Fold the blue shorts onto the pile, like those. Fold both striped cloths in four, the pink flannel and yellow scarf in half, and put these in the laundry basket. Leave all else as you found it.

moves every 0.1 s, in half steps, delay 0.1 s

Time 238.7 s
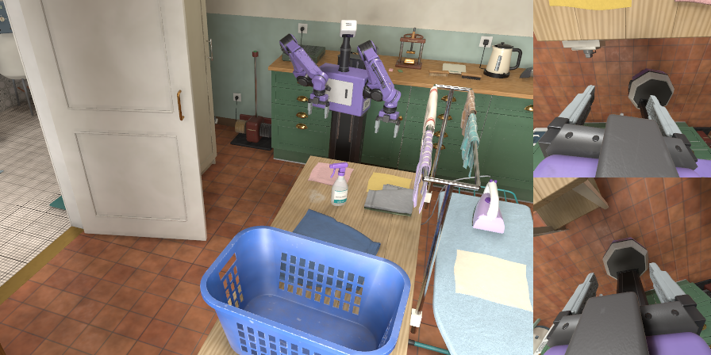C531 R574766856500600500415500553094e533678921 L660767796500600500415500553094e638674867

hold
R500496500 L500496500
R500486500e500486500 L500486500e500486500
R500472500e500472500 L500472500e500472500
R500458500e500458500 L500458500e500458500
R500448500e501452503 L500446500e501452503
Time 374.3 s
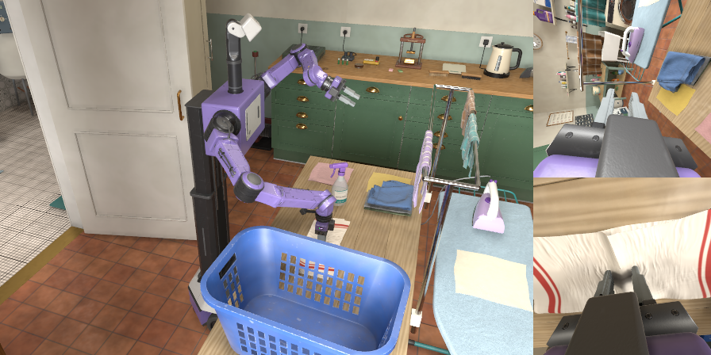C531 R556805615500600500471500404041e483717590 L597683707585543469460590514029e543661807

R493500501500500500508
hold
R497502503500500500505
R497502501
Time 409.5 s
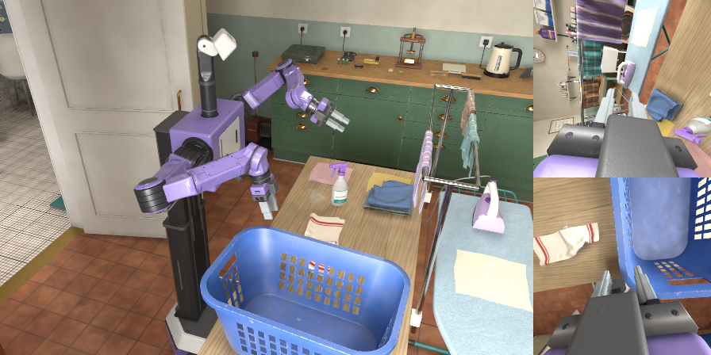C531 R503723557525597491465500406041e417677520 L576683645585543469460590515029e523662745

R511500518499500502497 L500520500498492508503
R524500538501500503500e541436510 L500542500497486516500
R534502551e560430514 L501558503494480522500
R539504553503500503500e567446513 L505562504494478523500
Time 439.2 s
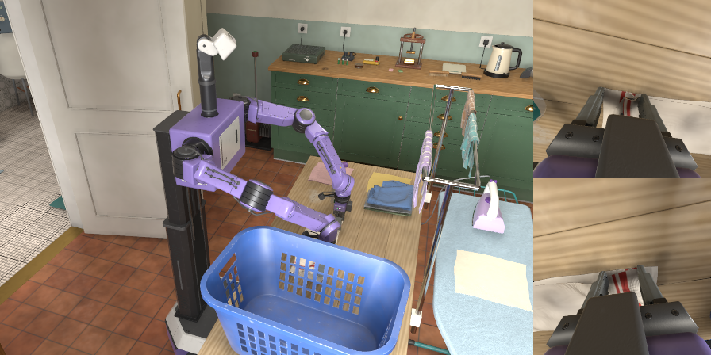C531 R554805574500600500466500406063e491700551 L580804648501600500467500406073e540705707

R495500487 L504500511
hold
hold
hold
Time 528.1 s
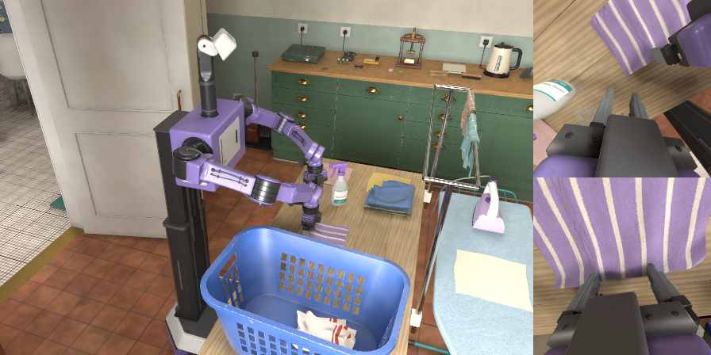C531 R544802623500600500466500406086e498704567 L553779661506599488409500458031e519727746

R501514498500500500497
R500508500500500500496
hold
R500502500500500500503
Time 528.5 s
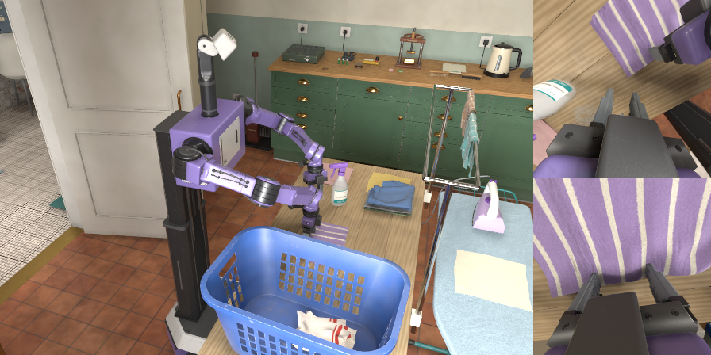C531 R544805623500600500466500406082e498706568 L553779661506599488409500458031e519727746

R500502500500500500497
hold
hold
hold
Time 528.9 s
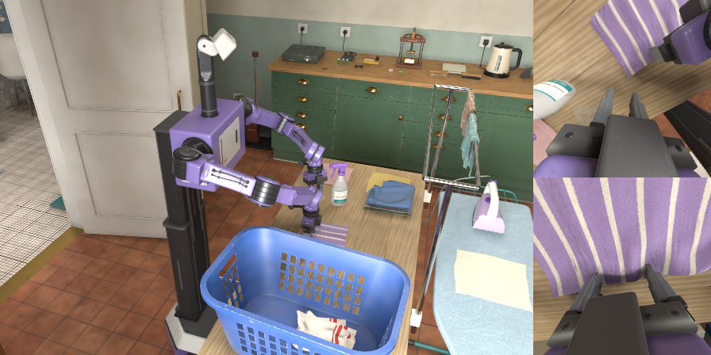C531 R544805623500600500466500406080e498706568 L553779661506599488409500458031e519727746

R500502500500500500496
hold
hold
hold
R498502499500500500493
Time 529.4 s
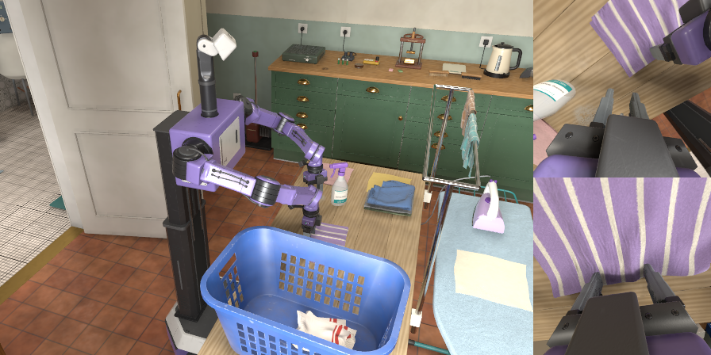C531 R544805623500600500466500406076e498706568 L553779661506599488409500458031e519727746

hold
hold
hold
R500502500500500500493
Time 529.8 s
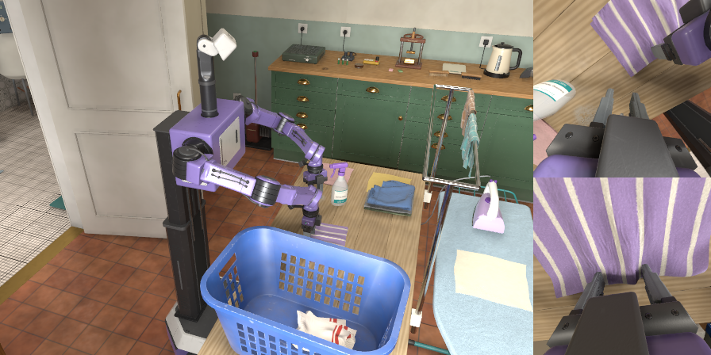C531 R544805623500600500466500406069e498706568 L553779661506599488409500458031e519727746

hold
hold
hold
R501502498501500503493
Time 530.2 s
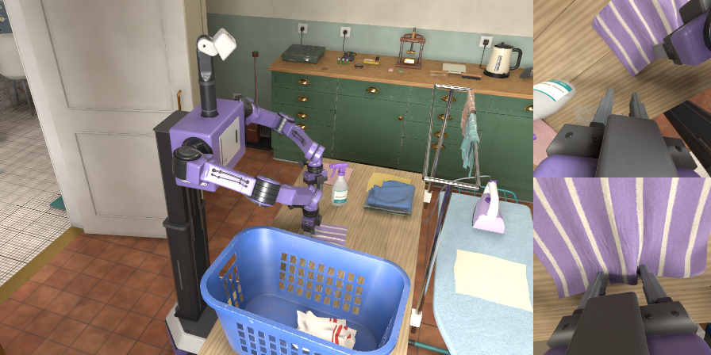C531 R544805623501600500466500406062e498706568 L553779661506599488409500458031e519727746

Re495508496
R498502499500500500500
hold
R500502500
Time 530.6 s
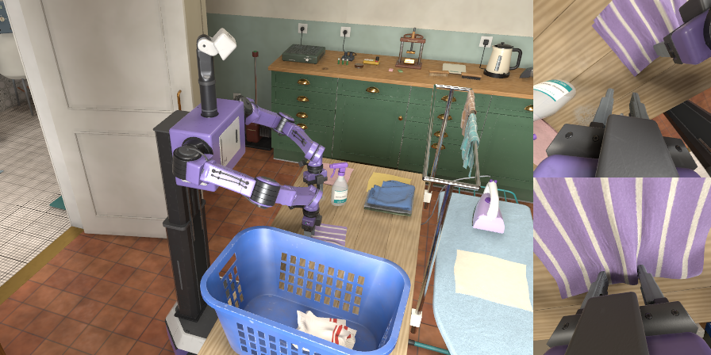C531 R544805623500600500466500406055e497707568 L553779661506599488409500458031e519727746

hold
R500502500500500500493
hold
R500502500500500500490
hold
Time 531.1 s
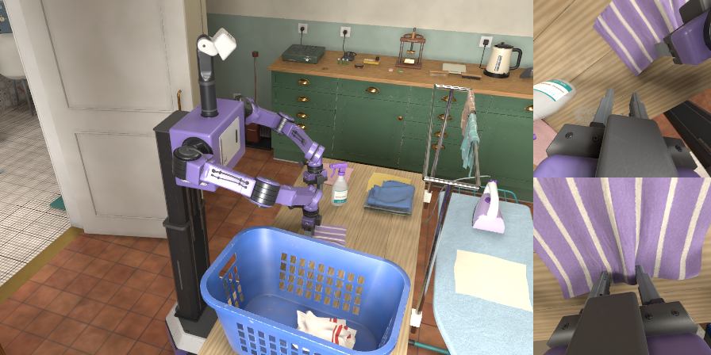C531 R544805623500600500466500406040e497707568 L553779661506599488409500458031e519727746

R500502500500500500510
hold
hold
hold
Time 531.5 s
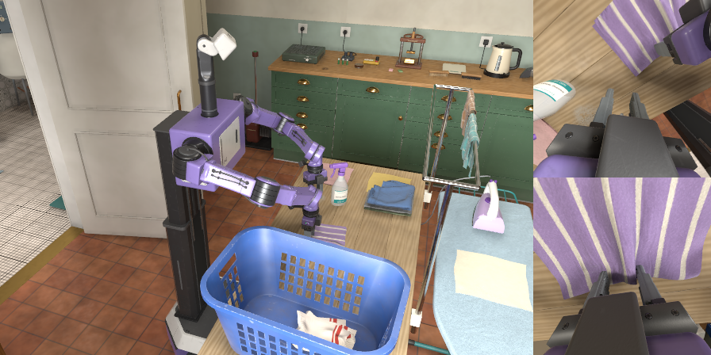C531 R544805623501600500466500406050e497707568 L553779661506599488409500458031e519727746

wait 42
R498502499499500502490
R498502499499500502490
hold
hold
R501502498500500500494
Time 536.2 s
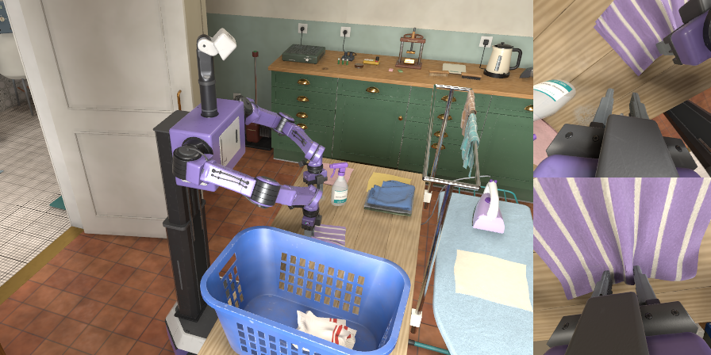C531 R544805623500600500466500406040e497707568 L553779661506599488409500458031e519727746

hold
R501502498500500500492
hold
R500502500500500500494
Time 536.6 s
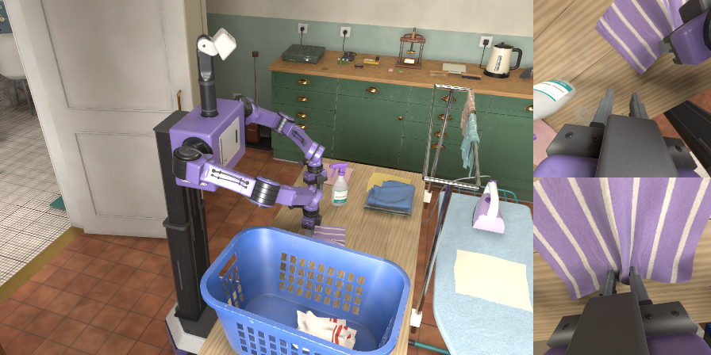C531 R544805623500600500467500406027e497707568 L553779661506599488409500458031e519727746

hold
R500502500500500500495
hold
hold
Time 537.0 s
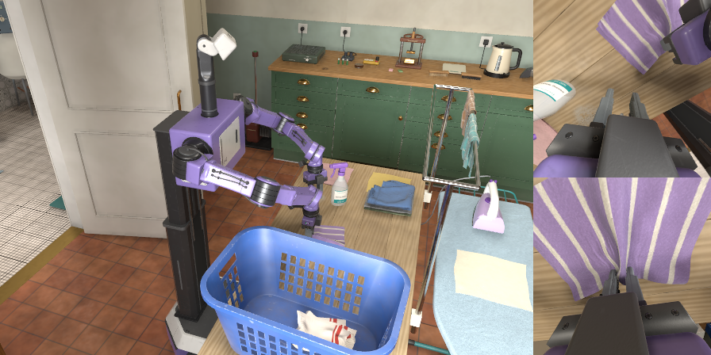C531 R544805623500600500467500406016e497707568 L553779661506599488409500458031e519727746

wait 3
R498500499500500500492
R498500499500500500492
R500500500500500500494
R500498500500500500495
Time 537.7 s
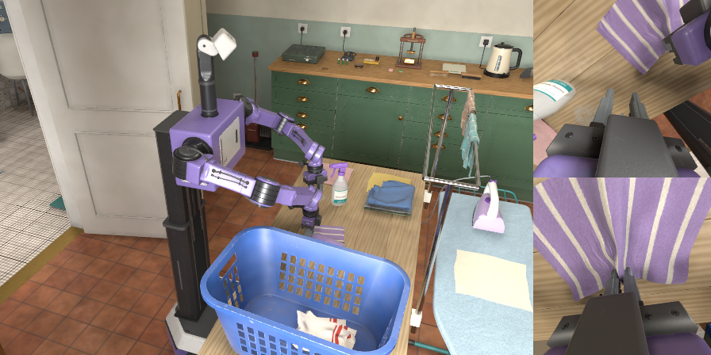C531 R544805623500600500466500406004e497707568 L553779661506599488409500458031e519727746

hold
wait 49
R501496498498500495500
R503492499495500487500
R503488499492500479500
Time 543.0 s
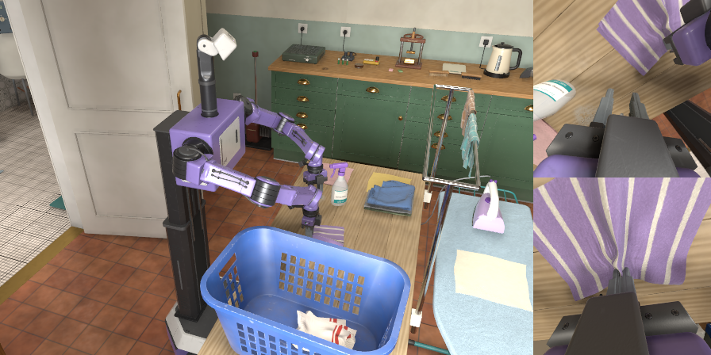C531 R544804623501600500466500406004e497706567 L553779661506599488409500458031e519727746

R502488501491500476500
R503488499491500476500e502480496
R503488499492500479500
R501492498495500482500
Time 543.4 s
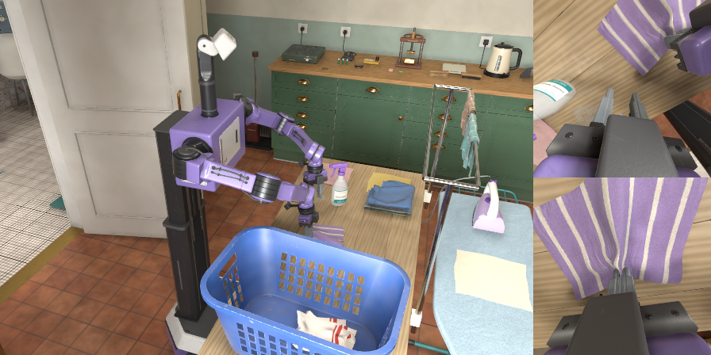C531 R545802623517598494466500406004e498701567 L553779661506599487409500458031e519727746

R500494500497500488500
R500496500
R500498500499500497500
hold
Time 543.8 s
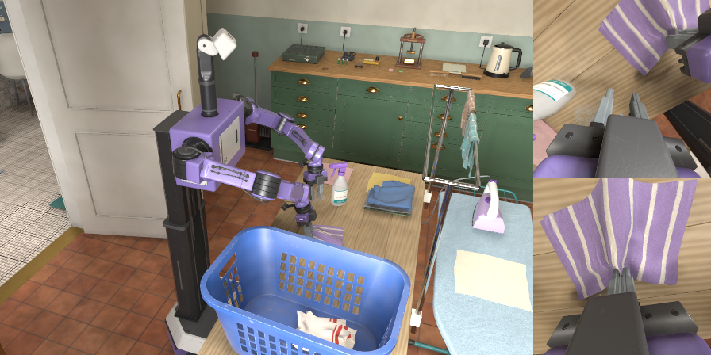C531 R545801623524597492466500406004e498700567 L553779661506599488409500458031e519727746

hold
R500502500499500502518
R500502500500500504540
R502502501503500508529
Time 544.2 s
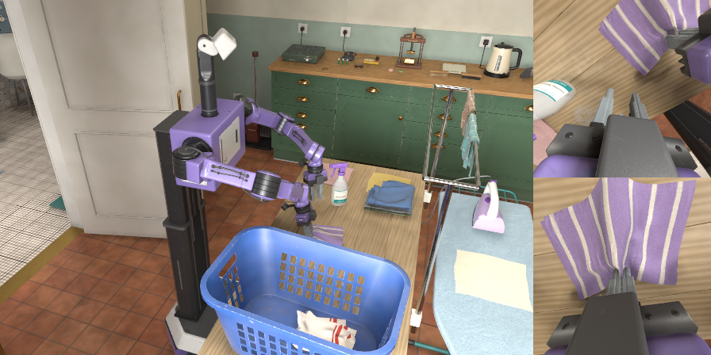C531 R545801623524597492466500406019e498700567 L553779661506599488409500458031e519727746

R507500499505500513520
R520496494506500516500
R534494489507500519503
R548498482509500519500
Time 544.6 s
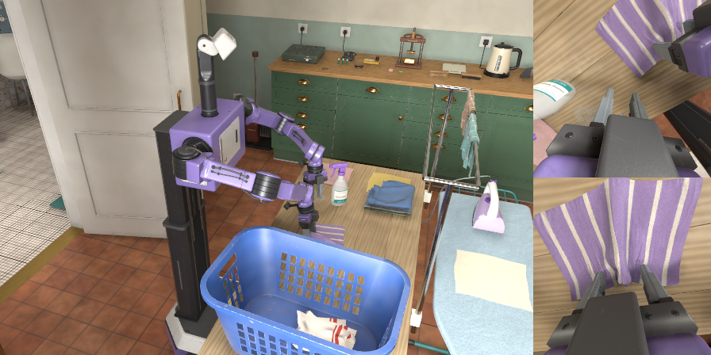C531 R546801622517598494466500406064e498701567 L553779661506599488409500458031e519727746

R555504481508500521500e501536522
R552510482507500519500e500540529
R539512487506500516500e499538530
R524514491
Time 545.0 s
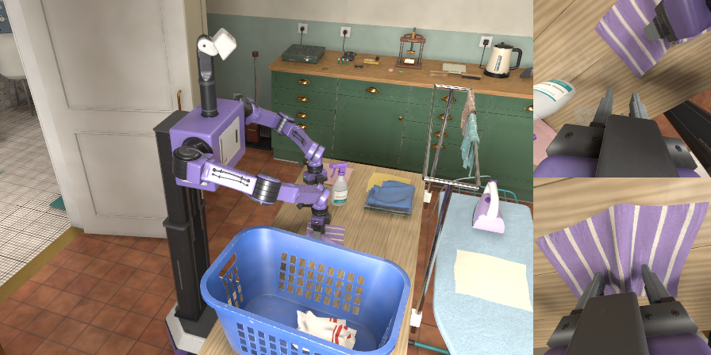C531 R557802619502600499466500406067e498708572 L553779661506599488409500458031e519727746

R512514497
R505510498
R500506500
hold
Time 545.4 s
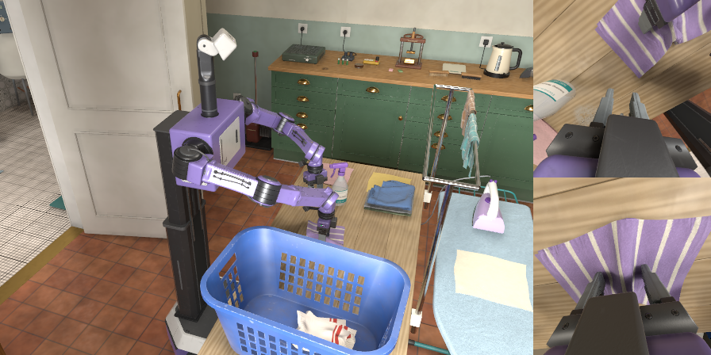C531 R559804618500600500466500406067e498710575 L553779661506599488409500458031e519727746

hold
hold
R500500500500500500493
hold
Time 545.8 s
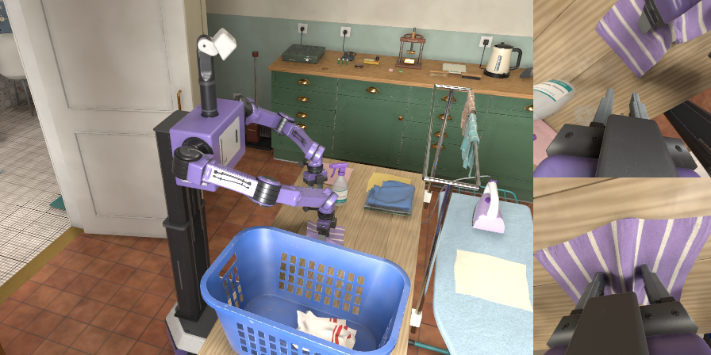C531 R559804618500600500466500406060e498710574 L553779661506599488409500458031e519727746

R500500500
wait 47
R500500500500500500490
R499500497500500500490
R499500497500500500490
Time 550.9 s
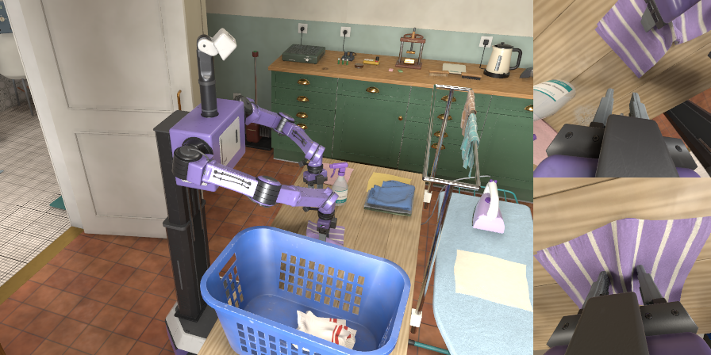C531 R559804618500600500466500406050e498710574 L553779661506599488409500458031e519727746

R499500497500500500490
R499500497500500500491
hold
R499500497500500500503
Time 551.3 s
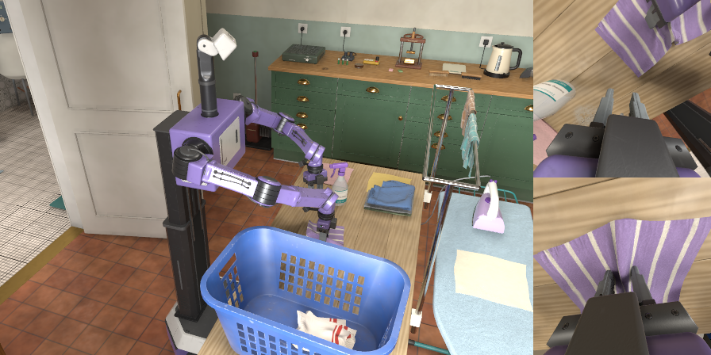C531 R559804617500600500466500406033e498710574 L553779661506599488409500458031e519727746

hold
R499500497500500500492
hold
hold
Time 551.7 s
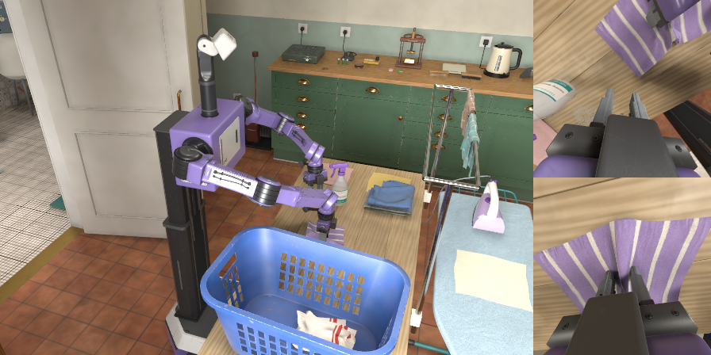C531 R559804617500600500466500406028e498710574 L553779661506599488409500458031e519727746

hold
R500500500500500500490
R498500499500500500490
hold
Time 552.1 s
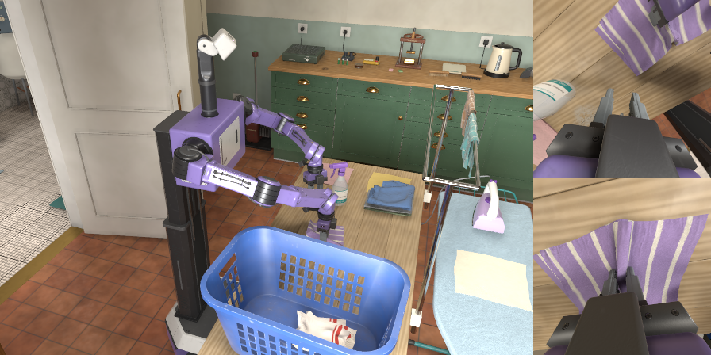C531 R559804617500600500466500406018e498710574 L553779661506599488409500458031e519727746

hold
hold
R500500500500500500491
R500500500500500500491
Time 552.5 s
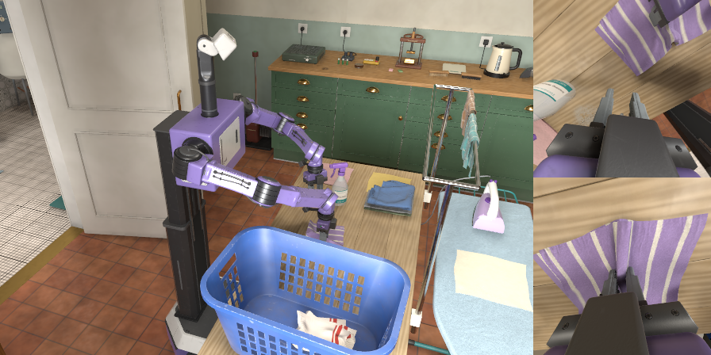C531 R559804617500600500466500406008e498710574 L553779661506599488409500458031e519727746

R500500500500500500503
hold
R500500500500500500495
R500500500500500500494
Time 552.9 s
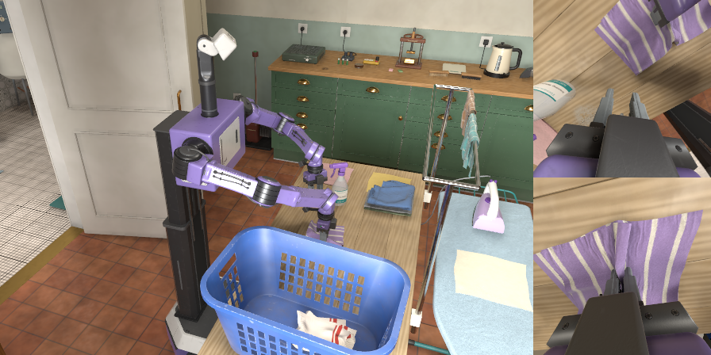C531 R559804617500600500466500406009e498710574 L553779661506599488409500458031e519727746

hold
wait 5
R500482500
R500462500
R501444498
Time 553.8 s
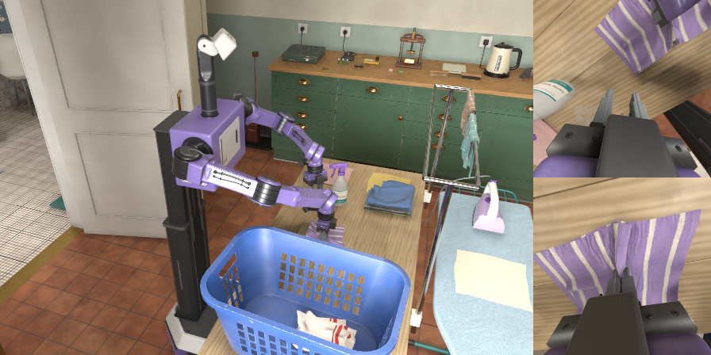C531 R559804617500600500466500406006e498710573 L553779661506599488409500458031e519727746

R498436499e502462477
R498428499e500460476
R498420499e498456475
R498412499e499452478
